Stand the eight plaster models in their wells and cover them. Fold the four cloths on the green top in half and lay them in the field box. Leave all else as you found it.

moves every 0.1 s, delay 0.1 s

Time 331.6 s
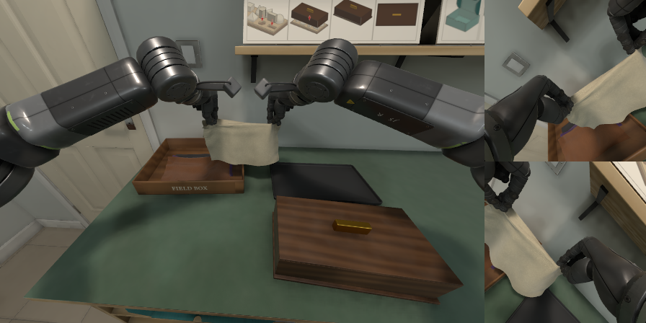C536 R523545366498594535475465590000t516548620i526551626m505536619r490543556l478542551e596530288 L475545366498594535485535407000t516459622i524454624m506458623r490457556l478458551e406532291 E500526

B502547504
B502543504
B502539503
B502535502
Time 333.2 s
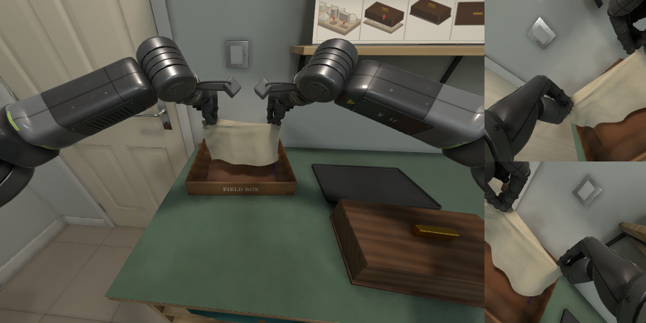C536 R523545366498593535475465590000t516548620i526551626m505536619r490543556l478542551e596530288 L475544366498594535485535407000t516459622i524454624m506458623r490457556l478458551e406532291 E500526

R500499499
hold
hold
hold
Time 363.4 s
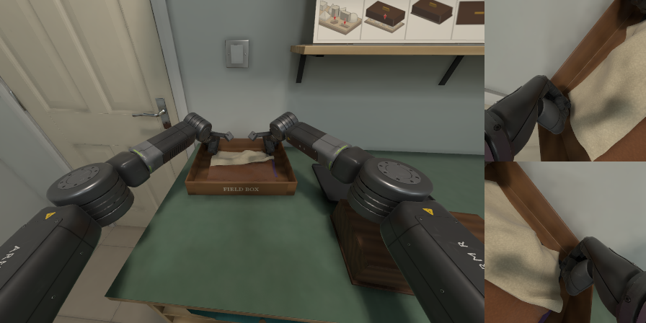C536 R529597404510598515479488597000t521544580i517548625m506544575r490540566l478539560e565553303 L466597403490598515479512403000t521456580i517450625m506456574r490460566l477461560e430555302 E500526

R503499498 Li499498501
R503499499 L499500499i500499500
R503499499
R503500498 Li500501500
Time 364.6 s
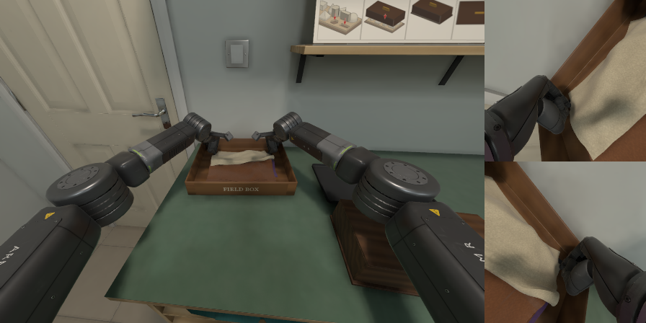C536 R531597404510598515479488597000t521544580i517548625m506544575r490540566l478539560e567553303 L466597403490598514479512403000t521456580i517454624m506456574r490460566l477461560e430555302 E500526

R499489500501500501500 L501490500501501500500
R499488501502500501500 L501489501
R499490502502500501500 L502489502502500500500
R497493503502500501500 L503491503502500500500
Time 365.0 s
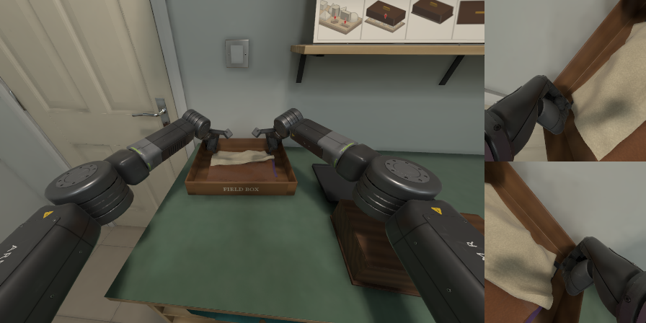C536 R531592405510598516479486597000t521544580i517548625m506544575r490540566l478539560e566551302 L466593404490598515479513403000t521456580i518455624m506456574r490460566l477461560e431554302 E500526

R494495505503500502500 L503493505503500499500
R492495506504500502500 L504494506504501497500
R490496507504499503500 L505495506504501497500
R489497507504499503500 L505496506504500497500
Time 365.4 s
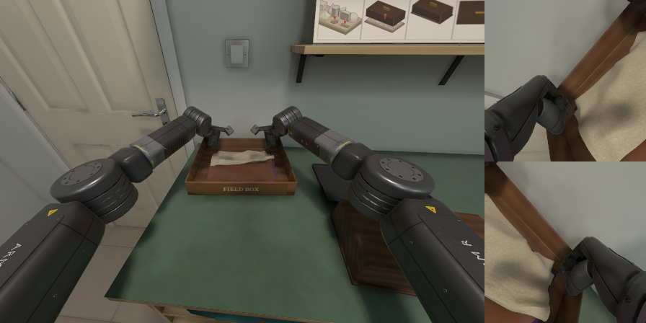C536 R528590408507598521479481596000t521544580i517548625m506544575r490540566l478539560e562551303 L468591407493598520478518404000t521456580i518455623m506456574r490460566l477461560e434554303 E500526

R490498506503500503500 L505497506504500497500
R493498505503500502500 L504498505503500497500
R495499502 L503499502
hold
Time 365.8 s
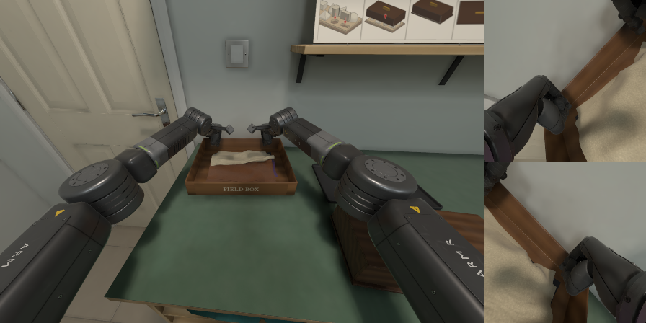C536 R524590412503597525479476595000t521544580i517548625m506544575r490540566l478539560e557552303 L470590411497597524479523405000t521456580i518455623m506456574r490460566l477461560e437554303 E500526

hold
hold
hold
hold
R501498496
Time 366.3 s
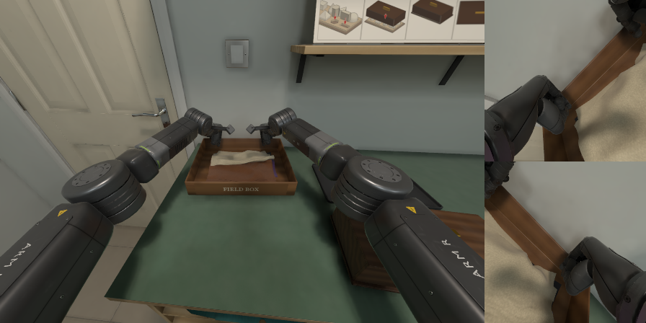C536 R524590412503597525479476595000t521544580i517548625m506544575r490540566l478539560e557552303 L470590411497597525479523405000t521456580i518455623m506456574r490460566l477461560e437554303 E500526

hold
hold
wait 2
R499501497 L501501497
R499503497 L501503497
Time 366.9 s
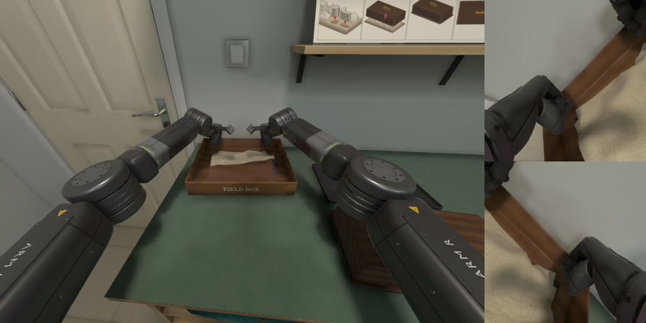C536 R524590411503597525479476595000t521544580i517548625m506544575r490540566l478539560e558552303 L470590411497597525479523405000t521456580i518455623m506456574r490460566l477461560e436554303 E500526

R500505497 L500505498
R500505497 L500505498
R500505496 L501505497
R500504496 L500504497
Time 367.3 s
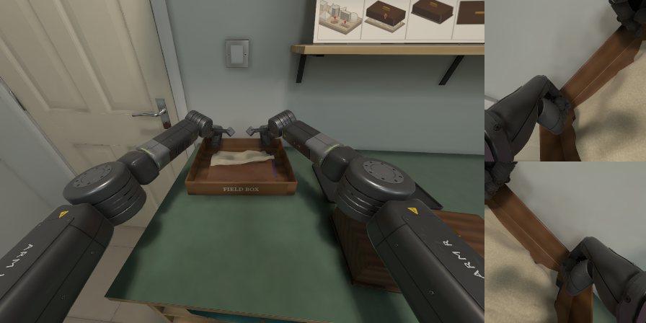C536 R523593411503597525479476595000t521544580i517548625m506544575r490540566l478539560e559553303 L470593410497597524479523405000t521456580i518455623m506456574r490460566l477461560e436556303 E500526

R500504497 L500504498501500500500
R500505497 L501504498
R500499498m500499499 L500499498
hold
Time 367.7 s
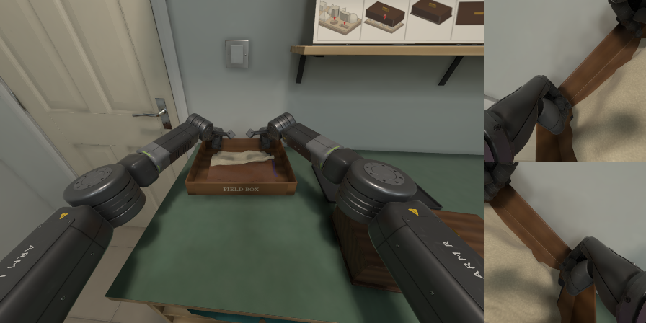C536 R523594411503597526479475595000t521544580i517548625m506544575r490540566l478539560e559554304 L470594411497597526479525405000t521456580i518455623m506456574r490460566l477461560e436557303 E500526

hold
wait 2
Lm500500501
hold
R501500498
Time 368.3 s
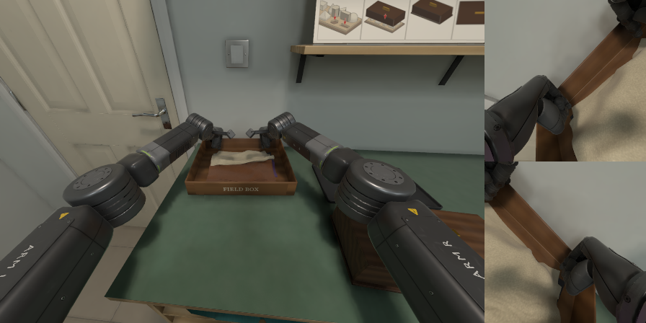C536 R523593411503597525479476595000t521544580i517548625m506543574r490540566l478539560e559554303 L470594411497597525479524405000t521456580i518455623m506456575r490460566l477461560e436557303 E500526

L500500498
R501501498 L500501498
hold
R500500498
L500501499
hold
Lm499500499
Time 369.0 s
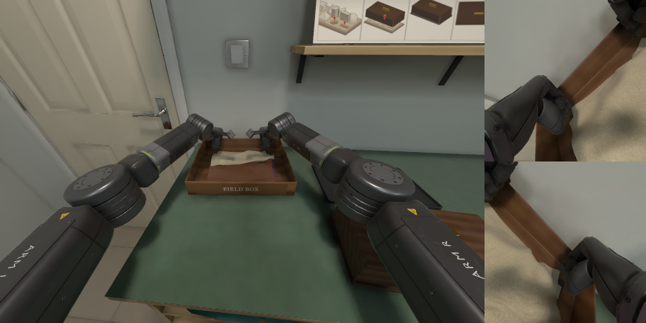C536 R523594411503597525479476595000t521544580i517548625m506543574r490540566l478539560e559554304 L470594411497597526479525405000t521456580i518455623m506457574r490460566l477461560e436557303 E500526

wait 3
R502500498m500501500 L500501498
R503500497 L498501497
R504500497 L497501497m501500501
R505500498 L497500498
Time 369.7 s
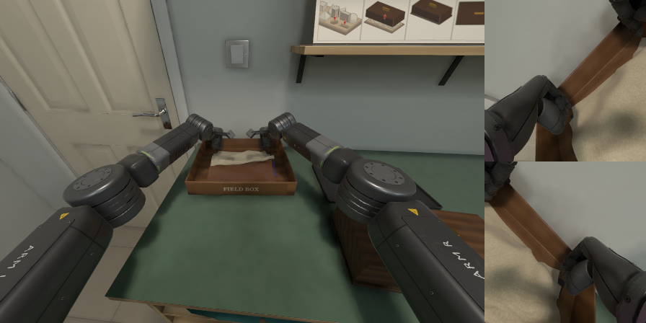C536 R524594411503597525479476595000t521544580i517548625m506544574r490540566l478539560e560554304 L470595411497597526479525405000t521456580i518455623m505457574r490460566l477461560e435557303 E500526

R504500498 L497500498
R503499497m500499500 L496500498
R504499497 L495500498
R504499498m500499500 L495500498
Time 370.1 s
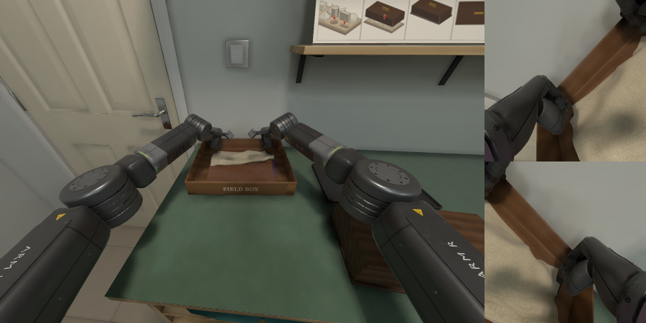C536 R525594411503597525479476595000t521544580i517548625m506544574r490540566l478539560e562554303 L469595410497597526479524405000t521456580i518455623m506457574r490460566l477461560e433557303 E500526

R504499498 L496500497
R503499497 L497499497
R503499497 L498499497
R504499497 L498498497
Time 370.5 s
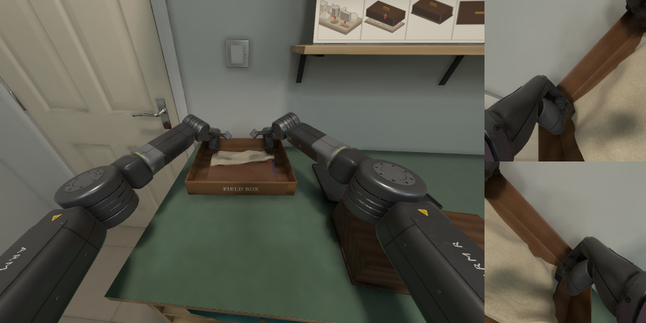C536 R527594410503597525479476595000t521544580i517548625m506543574r490540566l478539560e564554303 L467595410497597525479524405000t521456580i518455623m506457575r490460566l477461560e431557302 E500526

R504499497 L497499497
R504499497 L496500498
hold
hold
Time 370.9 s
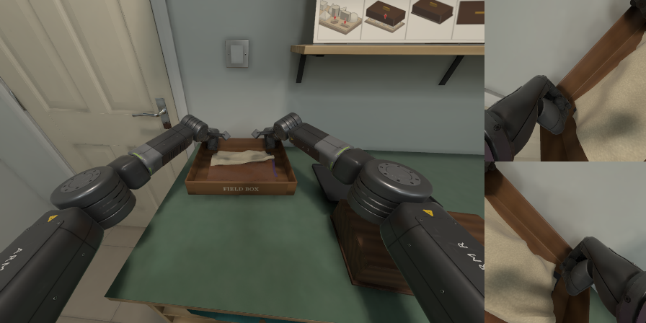C536 R529594410503597525479476595000t521544580i517548625m506543574r490540566l478539560e566554303 L466595409497597525479524405000t521456580i518455623m506457575r490460566l477461560e430558302 E500526

hold
L501498497
R499497498502500500500 L501496497501500500500
R498496497503500500500 L502494498503500500500
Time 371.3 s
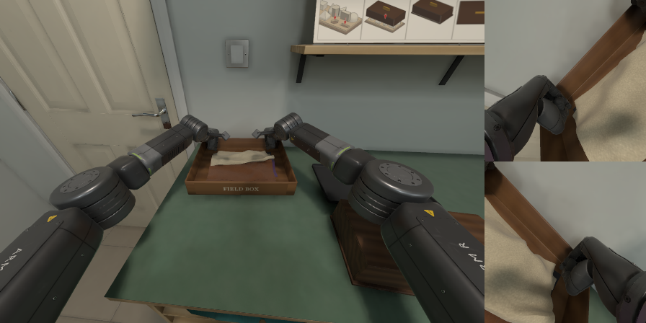C536 R528594410503597526479475595000t521544580i517548625m506543574r490540566l478539560e566554303 L466595409497597526479524405000t521456580i518455623m506457575r490460566l477461560e430558302 E500526

R497495497504500500500 L503494498504500499500
R497495498504500500500 L503495497504500499500
R496496498504500501500 L502496498504500500500
R495498497505500501500 L504496499505500500500
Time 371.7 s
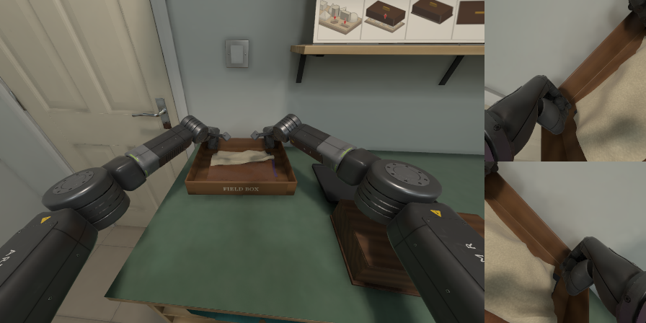C536 R527592410502595531479470593000t521544580i517548625m506543574r490540566l478539560e569553302 L467593409497595531479530407000t521456580i518455623m506457575r490460566l477461560e427558302 E500526

R495499497505500500500 L505497498505500500500
R495500498505500500500 L505499498505500500500
R495501498505500500500 L504501499505500500500
R496503498504500500500 L504502499504500500500
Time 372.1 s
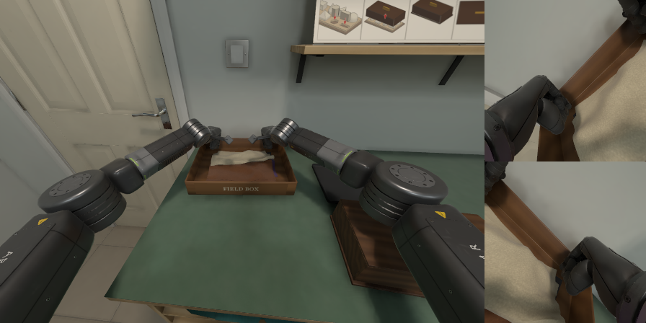C536 R525592410502592539479463590000t521544580i517548625m506543574r490540566l478539560e571554302 L469593410497592538479537409000t521456580i518455623m506457575r490460566l477461560e425559301 E500526

R496503499503500500500 L504502499503500500500
R497503499502500500500 L503502498502501500500
R498504498 L502504498
R499504498501500500500 L500504499501500500500
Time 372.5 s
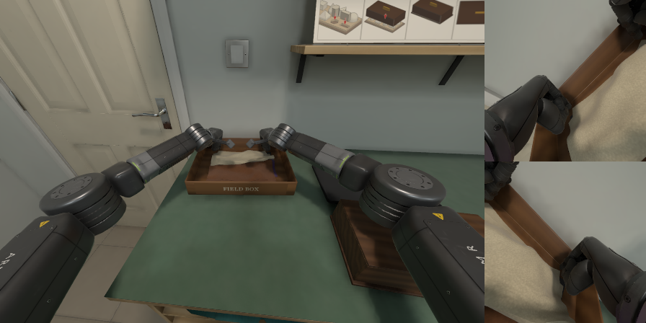C536 R523594410502591541479460589000t521544580i517548625m506543574r490540566l478539560e571556302 L471595410497591541479540411000t521456580i518455623m506457575r490460566l477461560e425561301 E500526

R500504499 L500504499
R500504499 L500504499
R500503498
R500500498
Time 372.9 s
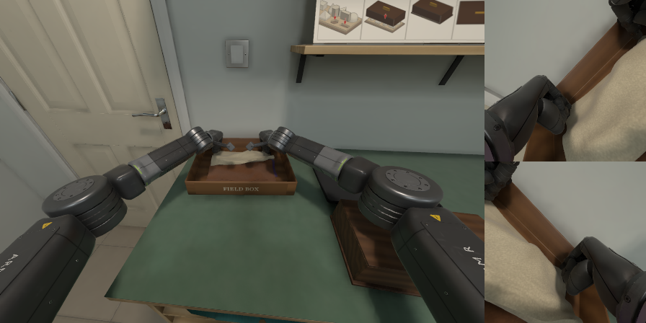C536 R523596410502591542479460589000t521544580i517548625m506543574r490540566l478539560e571557302 L471597410497591542479540411000t521456580i518455623m506457575r490460566l477461560e425562301 E500526

hold
hold
L500499498
hold
hold
R500499499
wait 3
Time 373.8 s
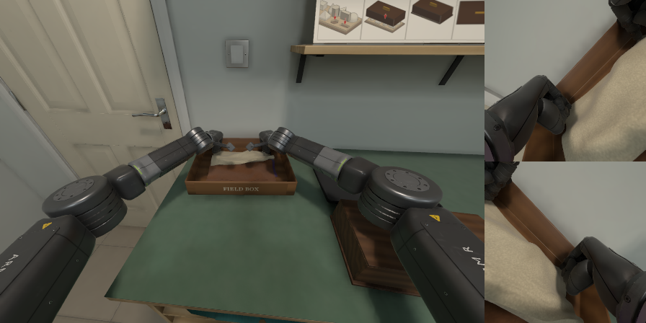C536 R523596410502591542479460589000t521544580i517548625m506543574r490540566l478539560e571557302 L471597410497591542479540411000t521456580i518455623m506457575r490460566l477461560e425562301 E500526

R500499499 L500499499
R500500499 L500501499
R500501499
L500501499
hold
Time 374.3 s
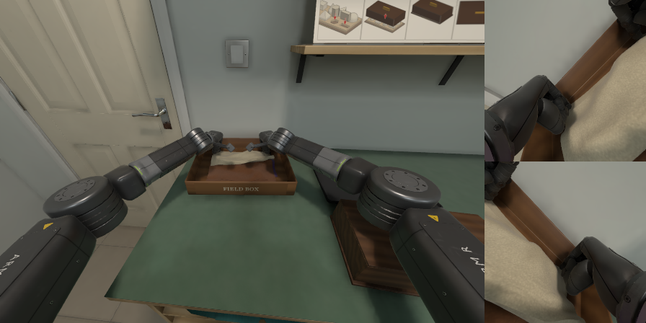C536 R523597410502591542479460589000t521544580i517548625m506543574r490540566l478539560e571557302 L470597410497591542479540411000t521456580i518455623m506457575r490460566l477461560e425563301 E500526

hold
R500499499
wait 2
Li500497501
R500500498
L500501499i499497501
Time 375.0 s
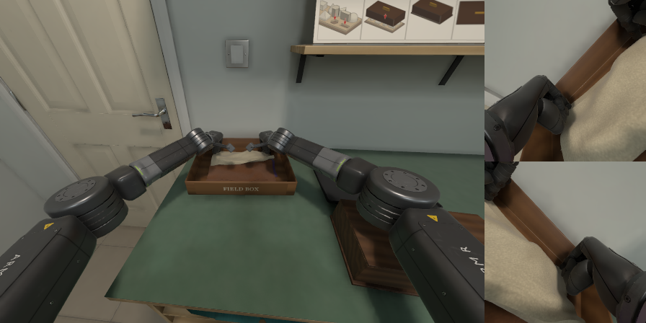C536 R523597410502591542479460589000t521544580i517548625m506543574r490540566l478539560e571557302 L470598410497591542479540411000t521456580i518454624m506457575r490460566l477461560e425563301 E500526

R500501499i500499500 Li499496501
R500501499
R501500498 L499500498i499496501
R502500498 L498500498i499495501
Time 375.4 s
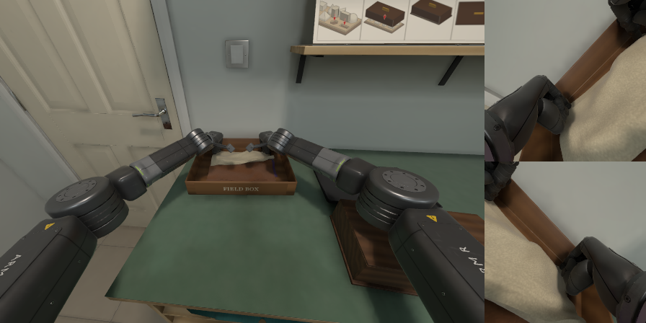C536 R523597410502591542479459589000t521544580i517549625m506543574r490540566l478539560e571558302 L470598410497591542479540411000t521456580i517454624m506457575r490460566l477461560e425563301 E500526

R504500498 L497500499
R505500498 L496500499i499495502
R505500498 L496500498i499494502
R504500498 L496500498i499496501
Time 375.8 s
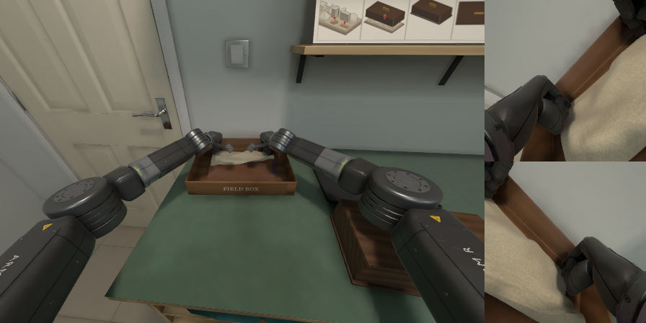C536 R524597410502591542479459589000t521544580i517549625m506543574r490540566l478539560e572558302 L469598410498591542479540411000t521456580i517450625m506457575r490460566l477461560e424563301 E500526

R504500498i500498499 L496499498
R505499498 L496499499
R505499498 L496499499i500502500
R504499498i500498499 L497499498i500503499
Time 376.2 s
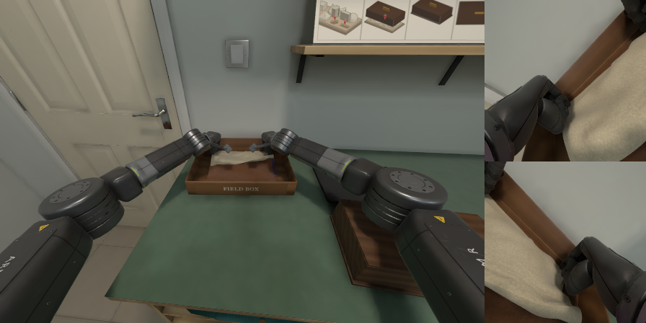C536 R526597410502591542479460589000t521544580i517547624m506543574r490540566l478539560e574557301 L468598410497591542479540411000t521456580i516448626m506457575r490460566l477461560e423563300 E500526

R504499498i500497499 L497499498
R504499498 L497500498i500503499
R504499498 L497500498
R504500497i500501500 L497500498i500499500
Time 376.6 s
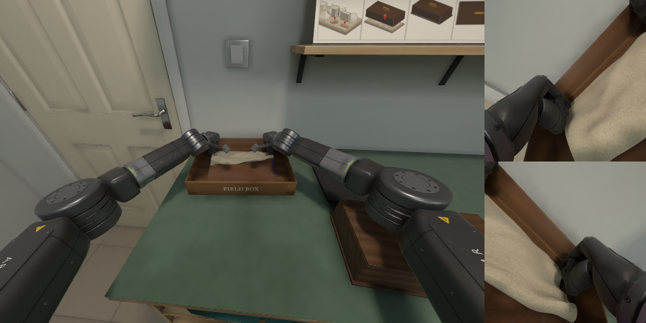C536 R528597409502591542479460589000t521544580i518545623m506543574r490540566l478539560e575557301 L467598409497591542479540411000t521456580i517453624m506457575r490460566l477461560e421563300 E500526

hold
hold
Ri500502500 L499500499
Ri500501500
Ri500499500
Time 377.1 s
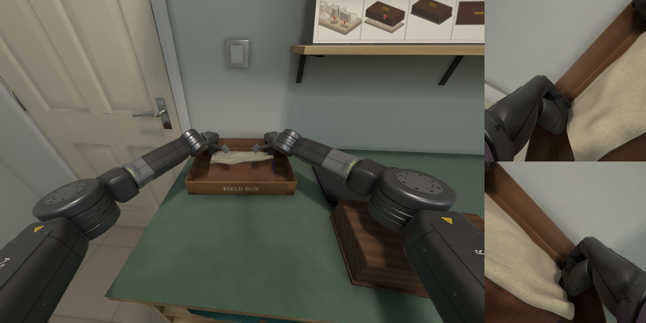C536 R528597409502591542479460589000t521544580i518547623m506543574r490540566l478539560e576557301 L466598409497591542479540411000t521456580i517453624m506457575r490460566l477461560e421563300 E500526

R500496499i500498500 L499497499
R500492499i501496499 L499492499
R500487498500499499500 L499487500
R499484497499499499500i500501501 L500484499499500500500i500499500
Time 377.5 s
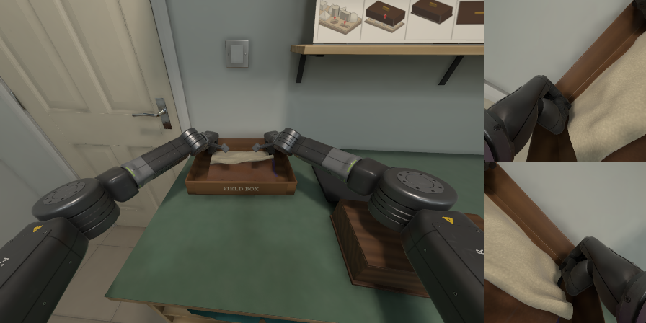C536 R528596409503591542479460589000t521544580i518544623m506543574r490540566l478539560e576556301 L466596409497591541479540411000t521456580i518454624m506457575r490460566l477461560e421562300 E500526

R500483496498500500500i499504502 L500482498498500500500
R500481496497500501500 L500481498497499499500i500499500
R502480495496500501500 L498480497496499499500i500499500
R503479494494500502500 L497478494494500499500
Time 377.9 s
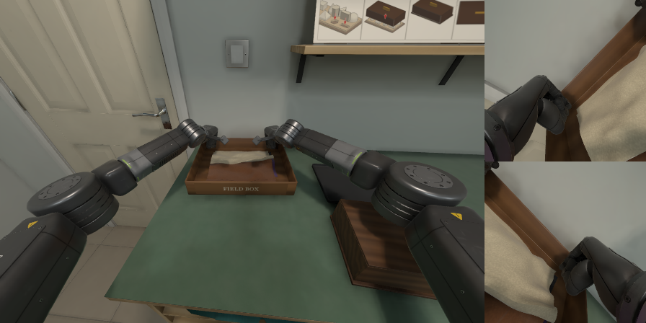C536 R528588408502592538479463590000t521544580i517548625m506543574r490540566l478539560e576551301 L466589409498592538480537409000t521456580i518455623m506457575r490460566l477461560e422558300 E500526

R503478493493500502500 L497476492493500498500i499497501
R502478491493500501500 L498478490493500498500
R502479489494500501500 L498479489494500499500i500498501
R503480488495500500500 L497480488495500500500i500498501
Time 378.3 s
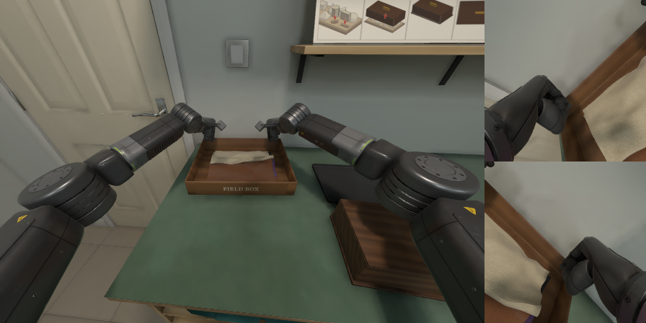C536 R529580405500596529479472594000t521544580i517548624m506543574r490540566l478539560e576546300 L465580406500596529481528406000t521456580i517454624m506457575r490460566l477461560e422552300 E500526

R504481487495500500500 L497480486495500500500
R503480485495500500500 L497480484495500500500e496486498
R503481483495500500500 L496480483495500500500
R503482482495500500500 L497481482495500500500
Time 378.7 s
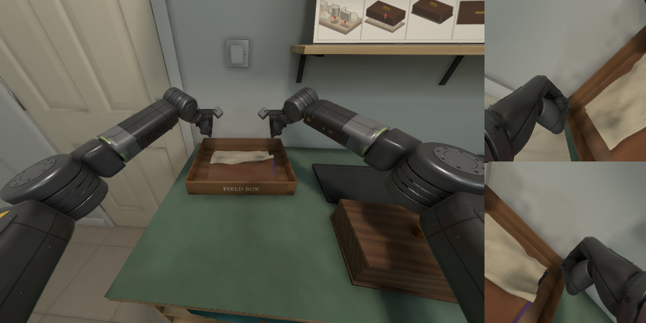C536 R531572399500598522479478595000t521544580i517548624m506543574r490540566l478539560e579541299 L463572400500598522481521404000t521456580i518453624m506457575r490460566l477461560e419547299 E500526

R503484481495500500500 L497483481495500500500
R503484481496500500500 L497484480496500500500
R502485481496500500500 L498486479497500500500
R502487480496500500500 L498487479497500500500
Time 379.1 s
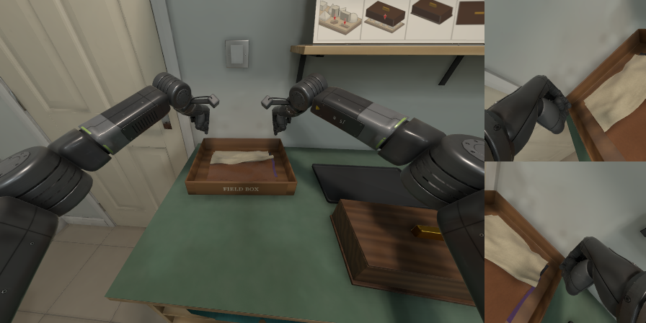C536 R532565391500599516479485597000t521544580i517548624m506543574r490540566l478539560e583537296 L462565392500599516481515403000t521456580i518453624m506457575r490460566l477461560e415543297 E500526

R502488480497500500500 L498488480497500500500
R503490480498500500500 L497489480497500500500
R502491482498500500500 L498491481
R502492483498500500500 L498492482498500500500
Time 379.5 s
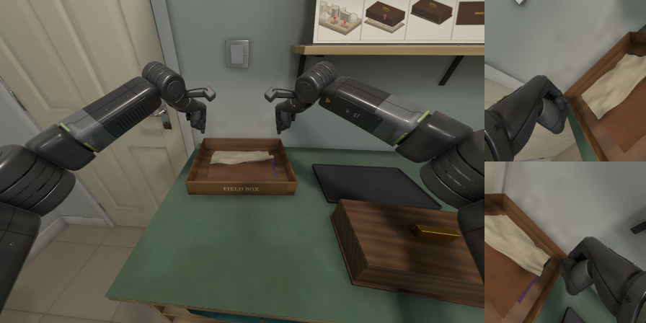C536 R533561383500599512479488597000t521544580i517548624m506543574r490540566l478539560e588534294 L461561383500599512481511403000t521456580i518453624m506457575r490460566l477461560e410542295 E500526

R501493484 L499493484e493495496
R502494486499500500500 L499494485e493494496
R501496490 L499496489
hold
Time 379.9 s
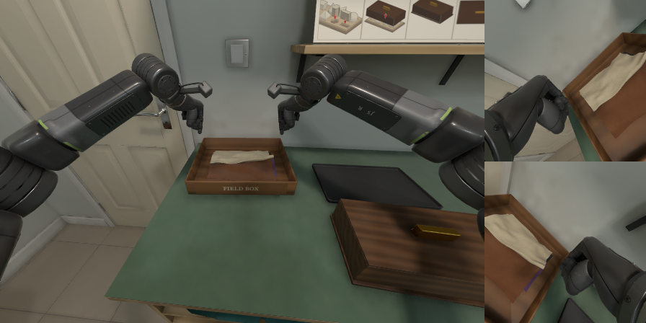C536 R534558377500599510480490597000t521544580i517548624m506543574r490540566l478539560e591533292 L461559377500599510481510402000t521456580i518453624m506457575r490460566l477461560e406540293 E500526

hold
hold
hold
hold
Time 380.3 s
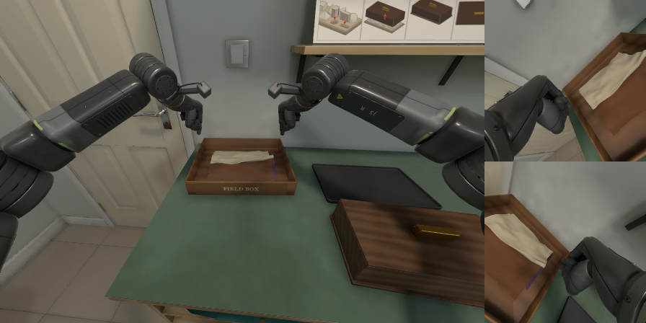C536 R534559377500600510479490597000t521544580i517548624m506543574r490540566l478539560e591533292 L461559376500599510481510402000t521456580i518453624m506457575r490460566l477461560e406540293 E500526

R500498498
hold
L501498499
hold
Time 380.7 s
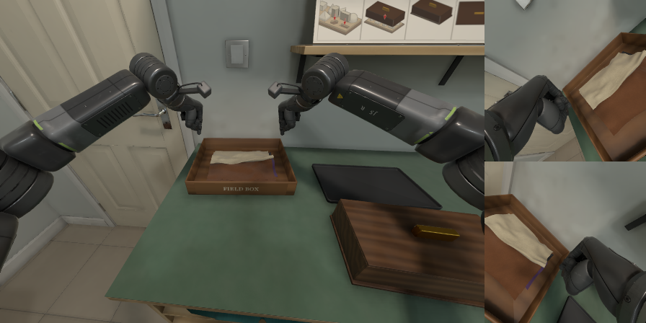C536 R534558377500600510479490597000t521544580i517548624m506543574r490540566l478539560e591533292 L461558376500599510481510402000t521456580i518453624m506457575r490460566l477461560e406540293 E500526

hold
R500499498 L499499498
R501498493 L499498493
R502496487500501500500 L498497487
R503495481 L497495481500499500500
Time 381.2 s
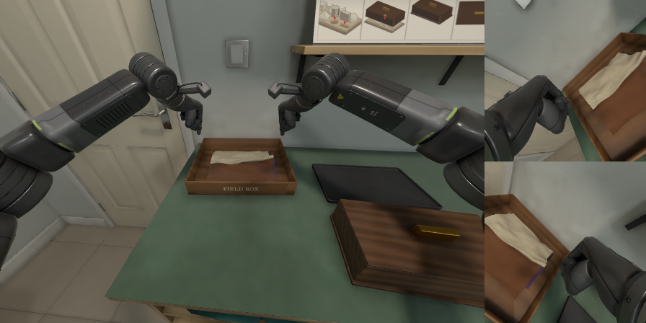C536 R534558375500600510480490597000t521544580i517548624m506543574r490540566l478539560e593533291 L461558375500599510481510402000t521456580i518453624m506457575r490460566l477461560e404540292 E500526

R503495478500501500500 L496494478
R504495476 L496494476500499500500
R504494474500501500500 L496494474
R504493471499502500500 L495494472499499500500
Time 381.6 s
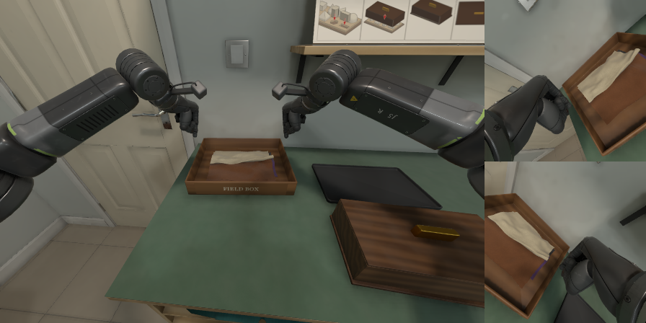C536 R535557366500599510481490598000t521544580i517548624m506543574r490540566l478539560e599532287 L459556366500599510482510402000t521456580i518453624m506457575r490460566l477461560e398540288 E500526

R504493469499502500500 L495493469499498500500
R505493468500502500500 L495493468e486494488
R505493467500502500500 L495493467500498500500
R505493467 L494493467
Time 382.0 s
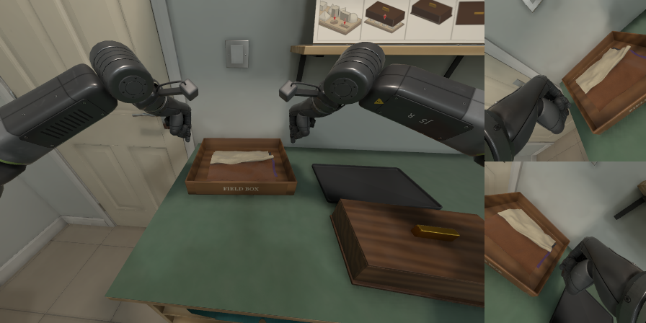C536 R537554353500599511484490598000t521544580i517548624m506543574r490540566l478539560e606531281 L457554353500599510485510402000t521456580i518453624m506457575r490460566l477461560e391538283 E500526

R505493467499501501500 L495493467499499500500
R505493468499502501500 L495493468499499500500
R505493469500502500500 L495493469500498500500
R505494470e509494487 L495494470
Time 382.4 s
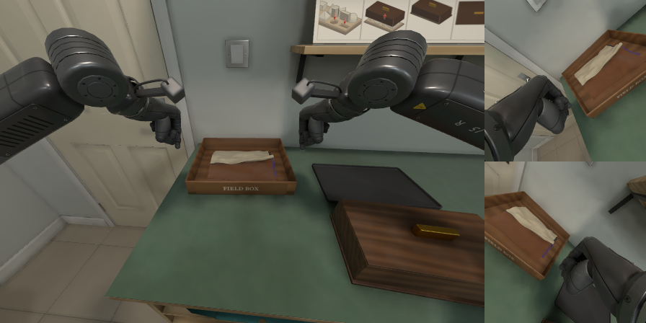C536 R540551339500599510487490599000t521544580i517548624m506543574r490540566l478539560e612530276 L455551339500600510487510401000t521456580i518453624m506457575r490460566l477461560e386537278 E500526

R504494472499501500500 L496494472499499500500
R503494475499502500500 L496494475499499500500
R503495479 L496495479
R503496482500501500500 L497496482500499500500
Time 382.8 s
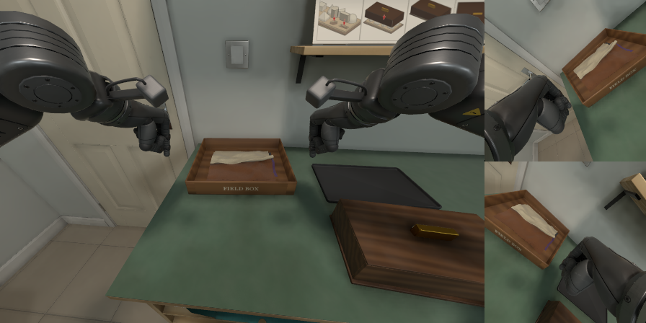C536 R541549328500599510489490599000t521544580i517548624m506543574r490540566l478539560e615528271 L453549328500599510489510401000t521456580i518453624m506457575r490460566l477461560e383537274 E500526

R503496485 L498496485
R502497490 L499497491
hold
L500499499
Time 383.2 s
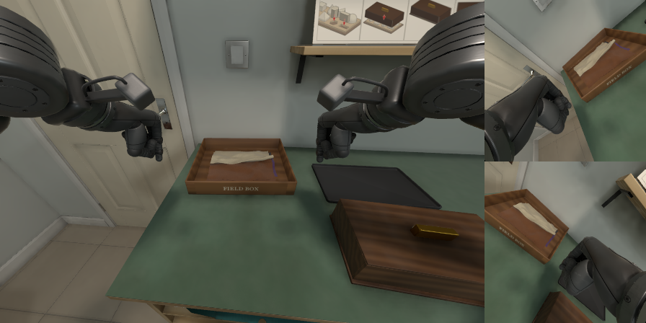C536 R542548323500599510490490599000t521544580i517548624m506543574r490540566l478539560e616528269 L452548323500599510490510401000t521456580i518453624m506457575r490460566l477461560e382536273 E500526

hold
hold
hold
Lt500500502i499496501
Lt499502518i498482504m499499511r500501505l500500501
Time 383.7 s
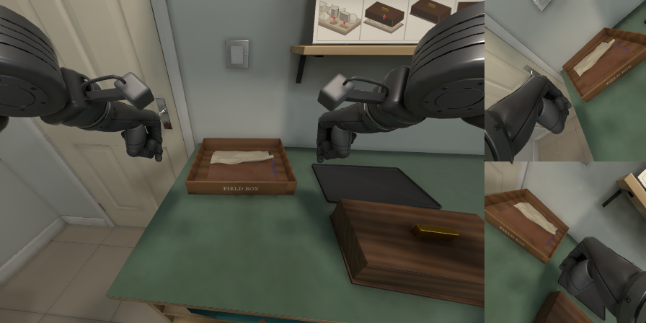C536 R542548323500600510490490599000t521544580i517548624m506543574r490540566l478539560e616528269 L452548323500600510490510401000t521456580i518453624m506457575r490460566l477461560e382536272 E500526

Lt497519538i500466504m498488532r499498526l501503514
Lt495542541i501451501m498459547r498471551l499490538
Lt496552526i503457497m498445539r497443549l495457547
Lt498537508i504472496m500454519r499441529l494434528
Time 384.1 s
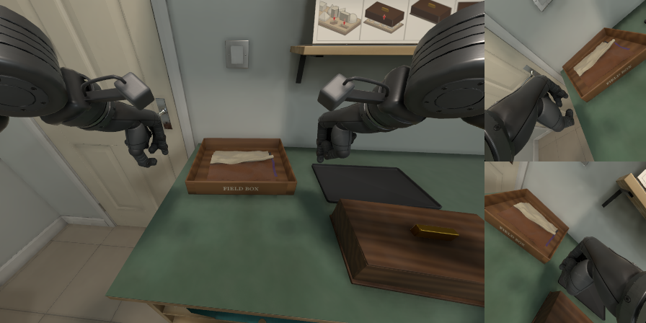C536 R542548323500600510490490599000t521544580i517548624m506543574r490540566l478539560e616528269 L452548323500600510490510401061t516492625i518408628m504423623r488437616l476453598e382536272 E500526

Lt499519498i503486496m500472503r499458506l496448507
Lt499507498m500487499r500484498l499475495
Lr500492498l500490495
Lr500496499
